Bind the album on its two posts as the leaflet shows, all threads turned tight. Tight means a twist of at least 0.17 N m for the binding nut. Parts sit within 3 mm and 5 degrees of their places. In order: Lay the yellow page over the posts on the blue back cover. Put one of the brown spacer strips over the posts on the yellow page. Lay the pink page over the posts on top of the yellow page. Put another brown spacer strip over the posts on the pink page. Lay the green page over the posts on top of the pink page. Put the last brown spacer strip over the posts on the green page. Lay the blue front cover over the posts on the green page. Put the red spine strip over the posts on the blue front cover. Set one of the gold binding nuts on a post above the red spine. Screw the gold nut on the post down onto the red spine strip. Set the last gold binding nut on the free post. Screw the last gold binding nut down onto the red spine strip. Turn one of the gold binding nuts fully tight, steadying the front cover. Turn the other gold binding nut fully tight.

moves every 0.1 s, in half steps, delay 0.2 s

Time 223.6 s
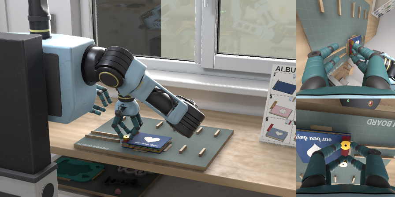C517 R481659666503600507410500543018t518483631i519518631m481507627r481493627e526625605 L456644700573562470555422471031t519523631i519476631m481476631r481524631e343614696

hold
hold
R500498500t500504499i500494498
R498498499500492500500t500501500i500501500m500501500r500501500
R493498501501454498500t500498500i500502500m500502500r500498500
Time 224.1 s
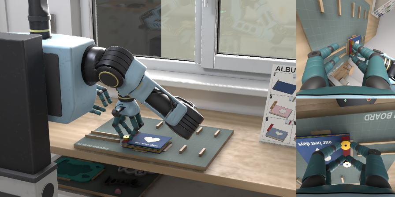C517 R481659666503600507412500548019t518483631i519518631m481507627r481493627e526625605 L456644700573562470555422471031t519523631i519476631m481476631r481524631e343614696

R486498503501408498500t500496500i500504500m500505500r500495500
R480498502500372500500t500494500i500505500m500509502r500490502
R479498498500358500500t500494500i500504500m500511503r500488503
R479498494500354500500t500497500i500502500m500511503r500490503
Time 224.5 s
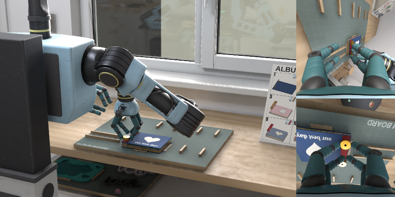C517 R479659666500600508400500501028t518478631i519522631m481513628r481487628e528622606 L456644700573562470555422471031t519523631i519476631m481476631r481524631e343614696

R479500489500352500500m500508502r500492502
R480500485500350500500t500501500m500505501
R483500482500350500500m500503501
R489498478500350500500
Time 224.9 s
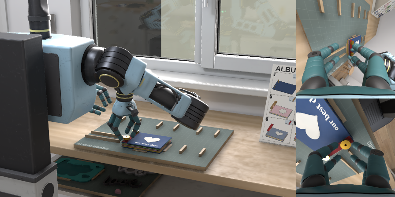C517 R476659665495600506425500434031t518476631i519523631m481521630r481479630e531617607 L456644700573562470555422471031t519523631i519476631m481476631r481524631e342614696

R494498478500350500500
R499498476500350500500m500501500
R501500477500350500500r500499500
R505500476500350500500
